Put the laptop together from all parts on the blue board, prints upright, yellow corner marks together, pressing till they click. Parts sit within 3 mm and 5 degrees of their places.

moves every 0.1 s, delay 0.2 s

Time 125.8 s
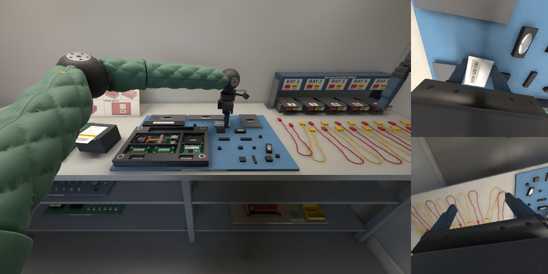C533 R628536347500600500400500499110e687502237 L526593426500600500492500400053e417520362 E500533

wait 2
L500493499
L500486499
L499474499e508490499
L498466498
L493470492500499500500
L485482483
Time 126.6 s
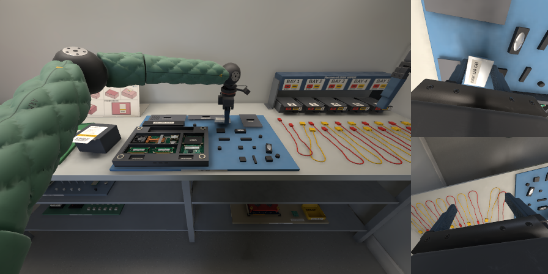C533 R628536347500600500400500499110e687502237 L526585426500600500492500400053e417517361 E500533

L473489470500498500500
L462492457500497500500
L457495451499497500500e452493483
L458497450499498500500e455494482
L458500450499498500500e456497481
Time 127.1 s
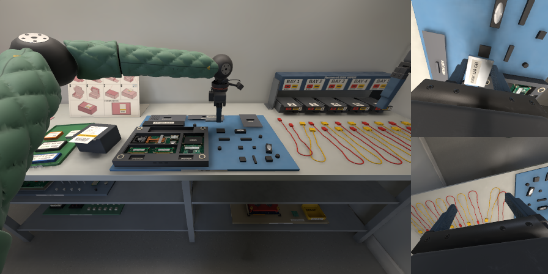C533 R628536347500600500400500499110e687502237 L511578408500600501496501400053e397508353 E500533

L459503452499497500500e457500480
L469507464
L481509478499499500500
L491511490
L497511497
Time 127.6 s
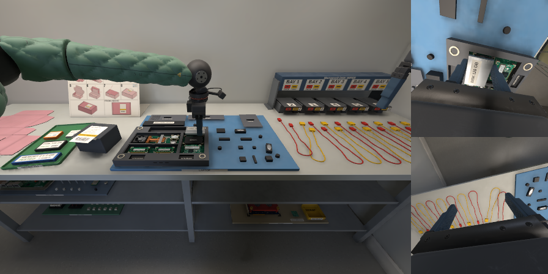C533 R628536347500600500400500499110e688502238 L494580388500600500500500400053e378507344 E500533

L499508499
L499505499
hold
hold
hold
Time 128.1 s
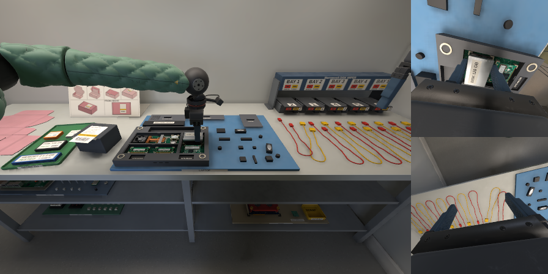C533 R628536347500600500400500499110e687502237 L493585387500600500500500400053e375509344 E500533

hold
hold
L500499499
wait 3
L499502499
L499505498
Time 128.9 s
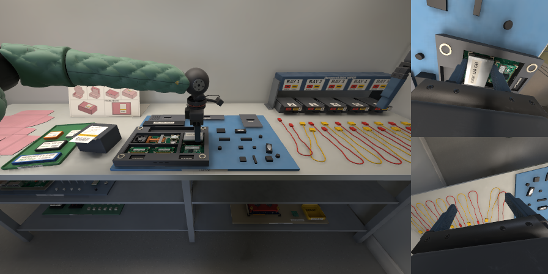C533 R628536347500600500400500499110e687502237 L493585387500600500500500400053e376509344 E500533

L499504498
L499502499
L499501500
hold
hold
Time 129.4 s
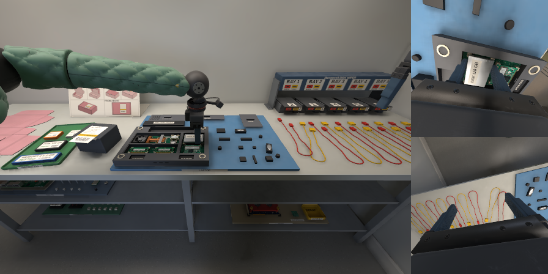C533 R628536347500600500400500499110e687502237 L493587387500600500500500400053e376511344 E500533

L499499499501499500510
L499499498501499500503
L499498498500500500500
hold
hold
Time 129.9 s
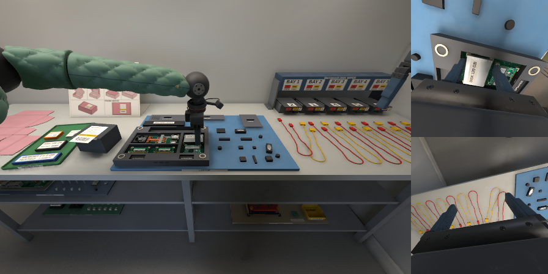C533 R628536347500600500400500499110e687502238 L493588386500600500501500400057e376511344 E500533

L499494499
L498490499
L490493499e498498498
L483497499
L487499499
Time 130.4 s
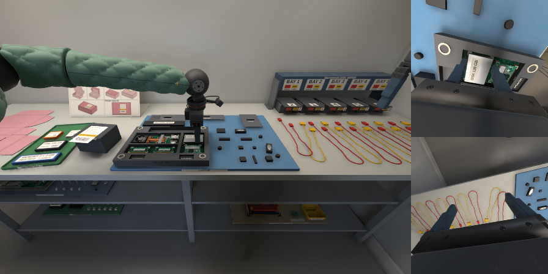C533 R628536347500600500400500499110e687502237 L492585386500600500501500400056e375510344 E500533

L494499499
hold
L500498499500500500470
hold
L499499499
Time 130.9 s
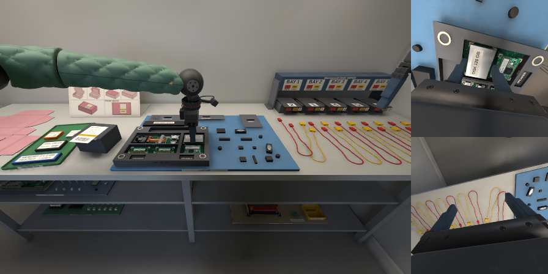C533 R628536347500600500400500499110e688502237 L488586386500600500501500400056e372510341 E500533

hold
hold
hold
hold
L499503499
L499508499
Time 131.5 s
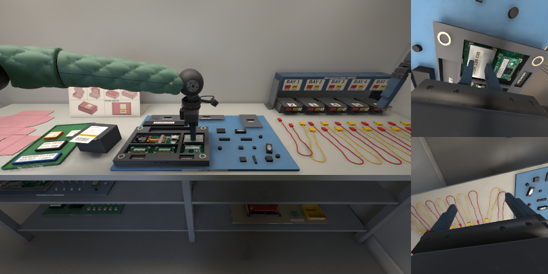C533 R628536347500600500400500499110e688502237 L488586386500600500501500400026e372510342 E500533

L499510499
L499514499
L499516499
L499517499
hold
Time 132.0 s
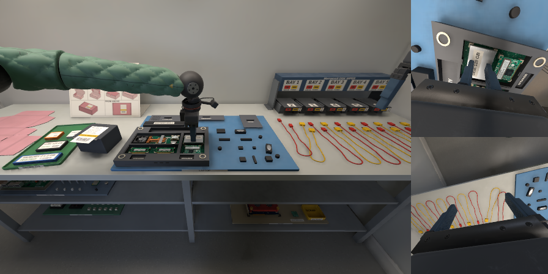C533 R628536347500600500400500499110e688502238 L488587387500600500501500400026e372511343 E500533

L499516499
L499510499
L499503499
L499502499
L499501499
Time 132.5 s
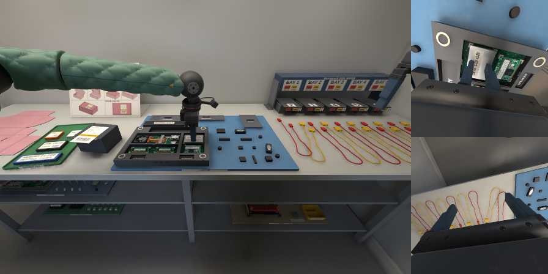C533 R628537348500600500400500499110e687502239 L488587387500600500501500400026e372511343 E500533

hold
hold
L499499499
L499495499
L499489499e506494501
L498483500500500500525
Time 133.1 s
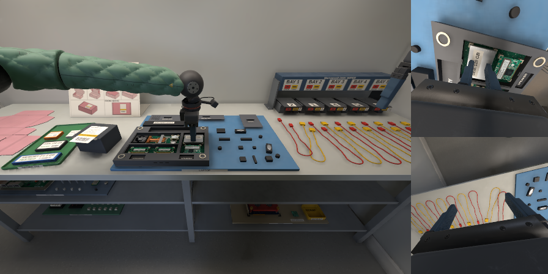C533 R628536347500600500400500499110e687502238 L488587387500600500501500400026e372511342 E500533

L493483504
L484485512
L470490525
L458493537
L452497541e485510493
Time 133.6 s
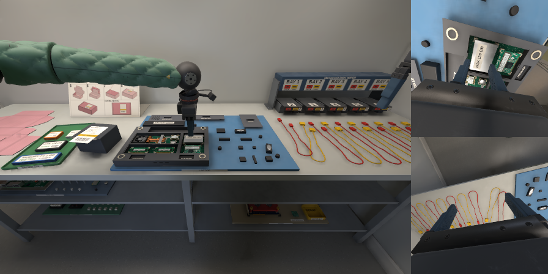C533 R628536347500600500400500499110e687502238 L485580389500600500501500400051e370508340 E500533

L452498541e487509494
L453500540e490511497
L455502539e493511499
L466506529
L478509518
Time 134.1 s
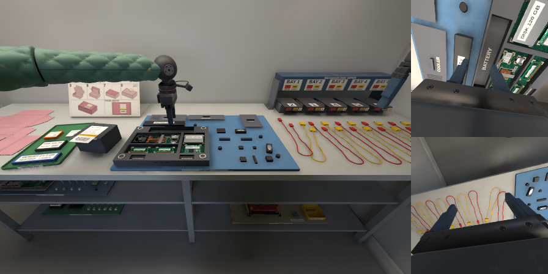C533 R628536347500600500400500499110e688502237 L461579411500600499501499400051e360513334 E500533

L489510507
L497508501
L500505499
L500503499
hold
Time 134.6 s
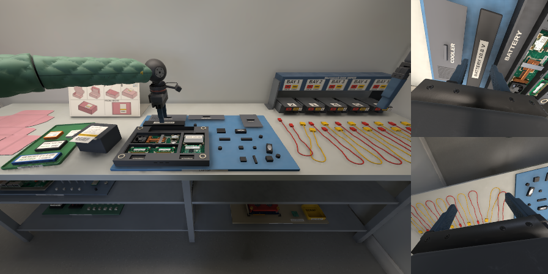C533 R628536347500600500400500499110e688503237 L450583420500600500501500400051e358517334 E500533

hold
hold
L499506499
L498513499
L498512500
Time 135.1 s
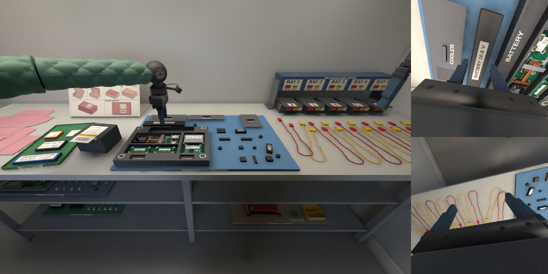C533 R628536347500600500400500499110e688503237 L450584420500600500501500400051e358517334 E500533

L499504500
L499500499
L499499499501500500460
L499498499501500500460
L499498499500500500460
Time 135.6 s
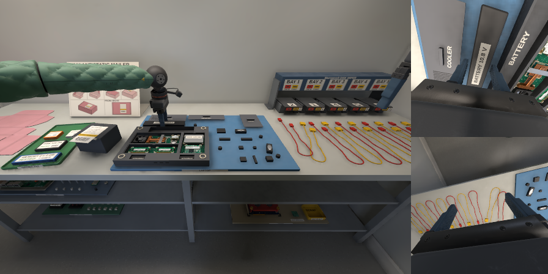C533 R628536347500600500400500499110e688503237 L450589420500600500501500400051e358519335 E500533

L499499499500500500460
L499499499500500500490
L499499499500500500490
L499499499500500500490
hold
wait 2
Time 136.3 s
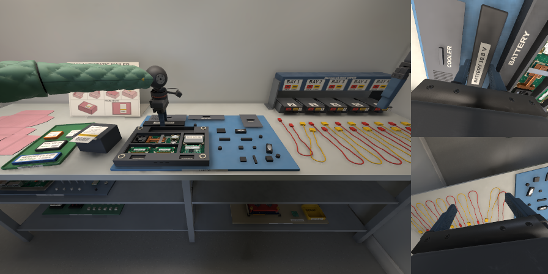C533 R628536347500600500400500499110e688503237 L450589421500600500501500400041e358519335 E500533

hold
L499494499
L499486499
L499473499
L502465496e506486500
L512474481498500500500e507487501
L522487466497500501500e508491503
L527496460496500501500e508494504
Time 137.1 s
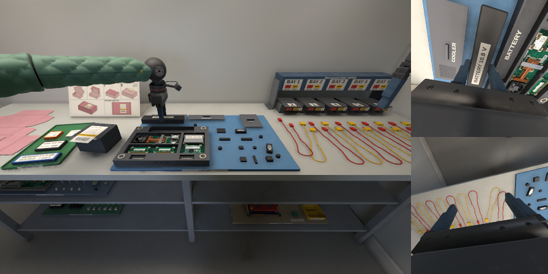C533 R628536347500600500400500499110e688503237 L450580420500600500501500400041e358515333 E500533

L525497462496500501500
L515500476
L505504490
L499505498
hold
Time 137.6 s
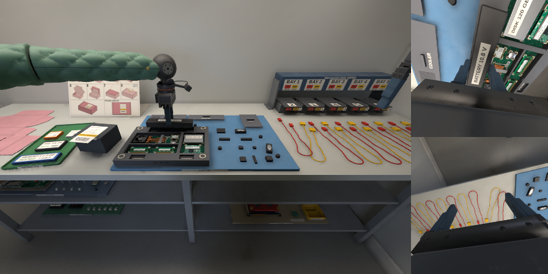C533 R628536347500600500400500499110e688502237 L462577403498600495501495400041e360511334 E500533

L499499499
L500498499
hold
hold
L499500500
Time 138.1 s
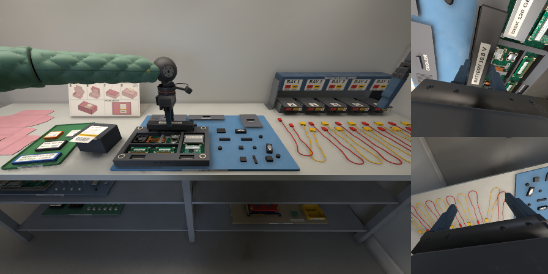C533 R628536347500600500400500499110e688503237 L463579403498600494501494400041e360512334 E500533

L499502500
L499502500
L499501499
L500499499
L501499499
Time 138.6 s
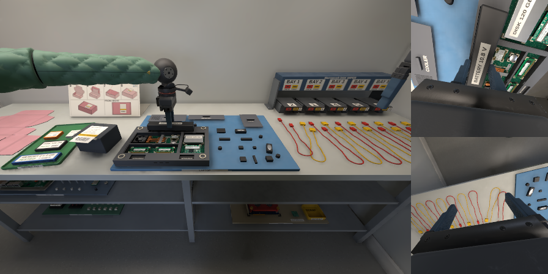C533 R628536347500600500400500499110e688502237 L463581403498600494501494400041e360513334 E500533

L500499499500500499500
L499499499500500498500
L499499500
L499498501500500499500
L499498500503500499500
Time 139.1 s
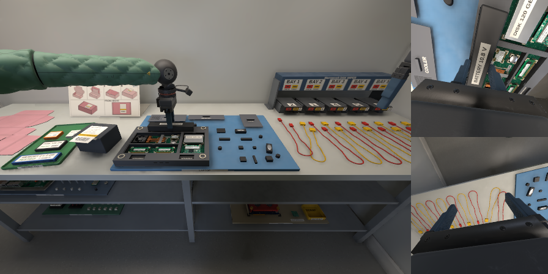C533 R628536347500600500400500499110e688502237 L463581403499600494501494400041e360513334 E500533

L499500498506500500500
L498503497505500500500
L498506498
L498507499
L499508499500500500510
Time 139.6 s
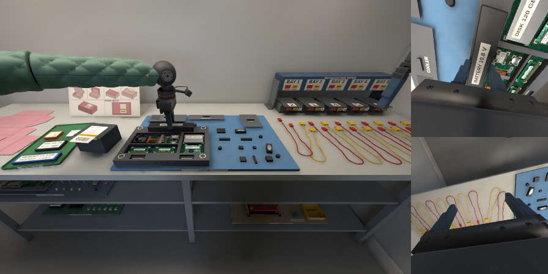C533 R628536347500600500400500499110e688503237 L463582403500600500501500400041e358514333 E500533

L499505499500500500504
hold
hold
L499497499
L499491499
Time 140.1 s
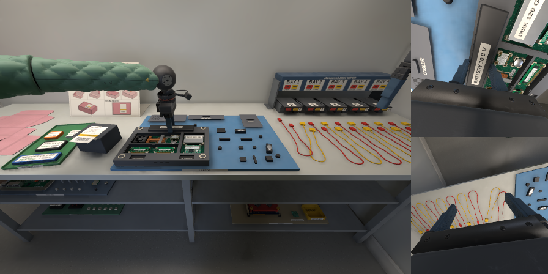C533 R628536347500600500400500499110e688502238 L463586403500600500501500400045e358516334 E500533

L499486499e506493502
L499489499
hold
hold
L499499499500500500460
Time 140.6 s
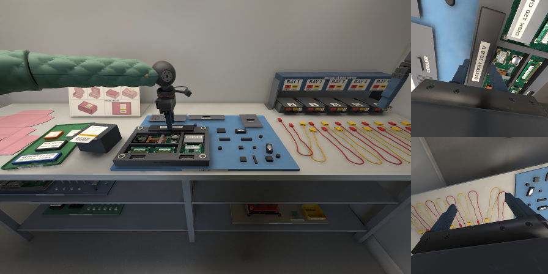C533 R628536347500600500400500499110e688502237 L463582403500600500501500400045e358513333 E500533

L499499499500500500460
L499499499500500500460
L499499499500500500474
hold
hold
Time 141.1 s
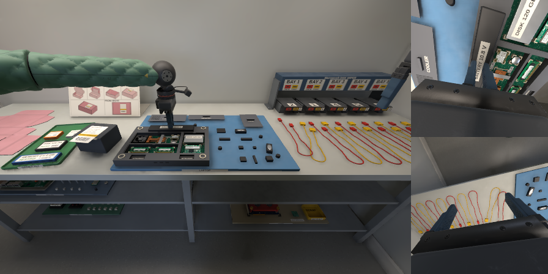C533 R628536347500600500400500499110e688502237 L463582403500600500501500400000e358513333 E500533

L499499499
L499503499
L499509499
L499512499
L499514499
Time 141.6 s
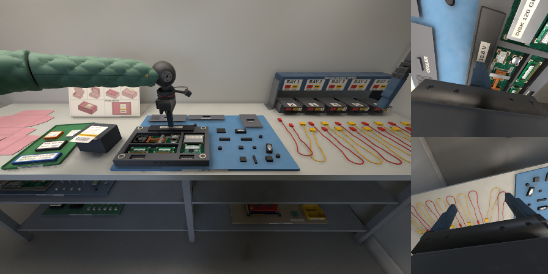C533 R628536347500600500400500499110e688502237 L463583403500600500501500400000e358513333 E500533

L499515499
L499517499
L499518499
L499516499
L499510499
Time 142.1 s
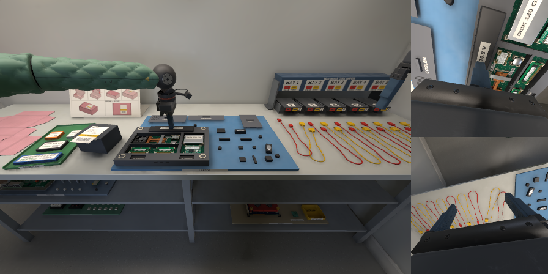C533 R628536348500600500400500499110e687502239 L463584404500600501501501400000e358515335 E500533

L499503499
L499502499
hold
hold
hold
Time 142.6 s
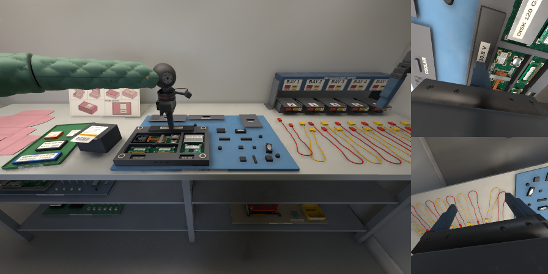C533 R628536348500600499400500499110e687502238 L463584404500600499501499400000e358515334 E500533

L499497499
L501492499500500500531
L508488499
L519486499e518492511
L539488501e533490521
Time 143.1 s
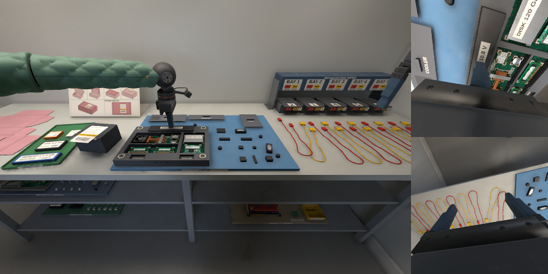C533 R628536347500600500400500499110e688502237 L463582403500600500501500400000e359513334 E500533

L555492502e546492529
L563495503e553494531
L562497503e554498529
L563498503e556500528
L562499502501501499500e558501526
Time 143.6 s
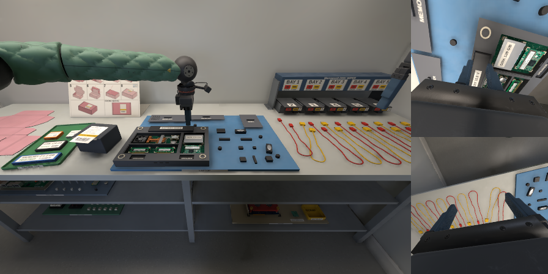C533 R628537347500600500400500499110e688503237 L485578405500600500501500400031e376509344 E500533

L562499502e559502523
L561500502e560505521
L561502503e561506518
L558503502e561508516
L545506501e549509512
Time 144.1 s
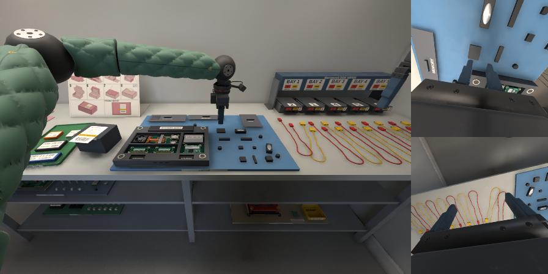C533 R628536347500600500400500499110e687502237 L520578407500600500500500400031e405508356 E500533

L525508501
L510509500
L502509499
L498507499
L499504499
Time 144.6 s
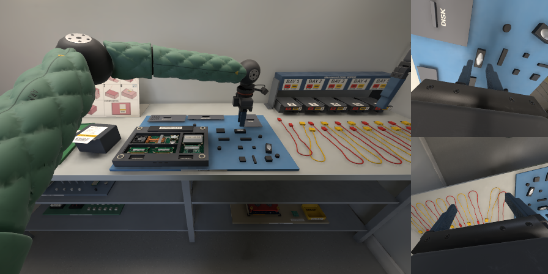C533 R627536347500600500400500499110e686501237 L541583408500600500500500400031e424510360 E500533

hold
hold
hold
L498499499
hold
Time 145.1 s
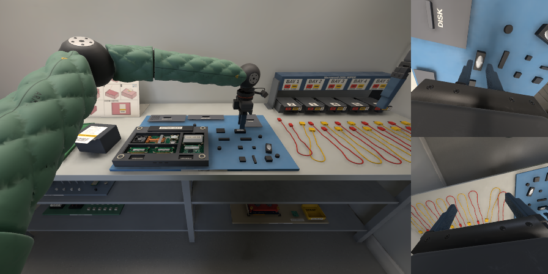C533 R628536347500600500400500499110e687502237 L541585408500600500500500400031e424511361 E500533

hold
hold
hold
L498498499
hold
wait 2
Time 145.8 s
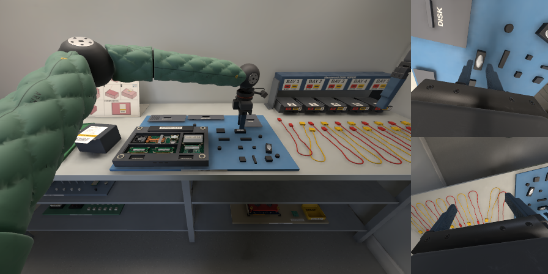C533 R628536347500600500400500499110e687502237 L540585408500600500500500400031e424511361 E500533

L500504499
L500509499
L500512499
L499512499
L499508499
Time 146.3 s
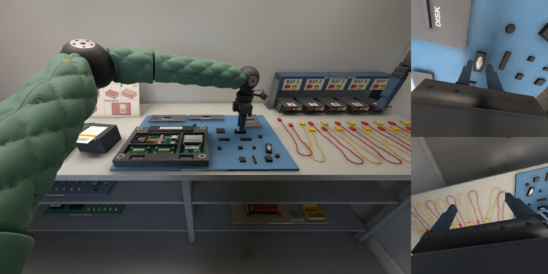C533 R628536347500600500400500499110e687502237 L541589408500600500500500400031e424513361 E500533

L499503499
hold
hold
L499498499500500500469
hold
hold
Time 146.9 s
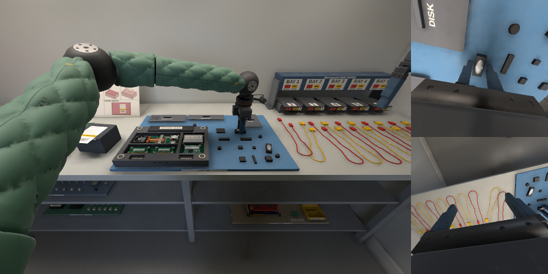C533 R628536347500600500400500499110e687502237 L541592408500600500500500400031e424515362 E500533

hold
hold
hold
L499493499
L499486499
L499474499
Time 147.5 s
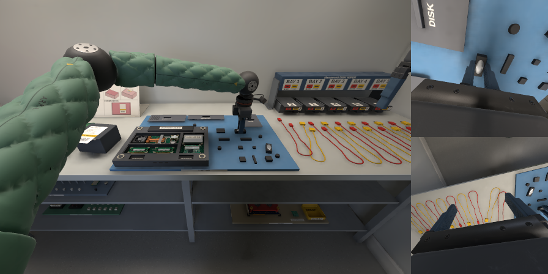C533 R628536347500600500400500499110e687502237 L541592408500600500500500400020e424515362 E500533

L497466499
L492472495
L483482490499500500500
L467489483499500501500e475494494
L452492476498500501500e460493490
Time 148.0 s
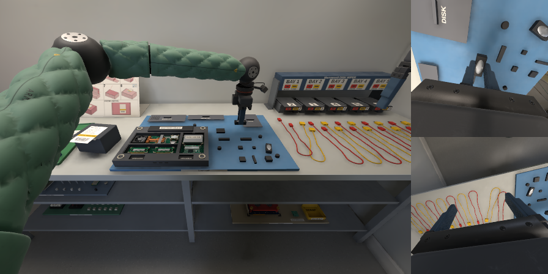C533 R628536347500600500400500499110e687502237 L538579407500600500500500400020e422509360 E500533

L447495472e454496488
L446496471498500501500e453499486
L448498472e455502485
L446499472498500501500e453502482
L447498472498499501500
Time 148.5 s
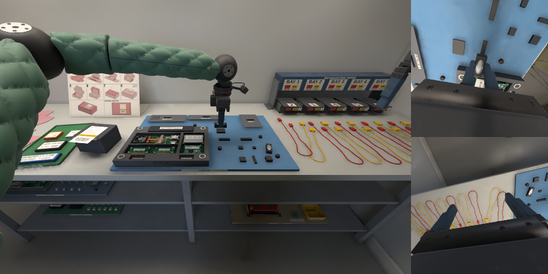C533 R628536347500600500400500499110e687502237 L510576392499600498500498400020e393505350 E500533

L446499472498499501500
L446499472498500501500
L446499472497500501500e457505474
L447499472e459505472
L447499472498500502500e457508470
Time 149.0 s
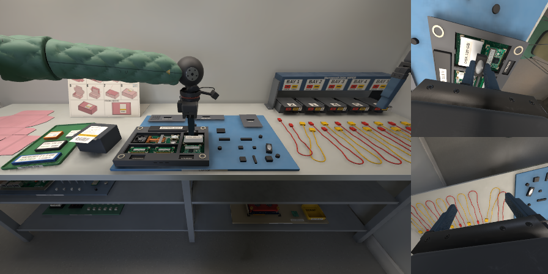C533 R628536347500600500400500499110e688502237 L485576379498600495501495400020e371506339 E500533

L446500472e457510467
L447500473498500501500e458512465
L445501472498500501500e458515462
L448503473498500501500e462516462
L461506479e474514472
